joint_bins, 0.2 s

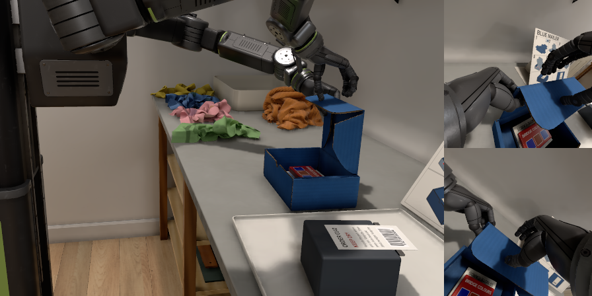R joints 110 10 -116 93 59 -66 98, 589 30 224, 17 0 -99, 98 -3 17, 44, tips 13 10 105, 18 67 105, 3 67 105, -10 68 102, -23 70 92. L joints 79 43 -95 81 133 -27 17, 606 76 172, -22 -82 -53, -98 18 12, 1, tips 8 -30 104, 15 -44 104, 2 -45 104, -11 -45 101, -23 -43 92. Torso joints 726. Base. Camera 120 -913 390, 21 94 -28, 98 -21 3

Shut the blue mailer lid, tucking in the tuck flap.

128 128 128 128 128 128 128 150 128 128 128 128 128 128 128 128 128 128 128 128 128 128 128 127 128 129 127 128 127 127 0 127 146 135 128 119 131 127 122 130 128 126 129 128 127 128 128 128 128 128
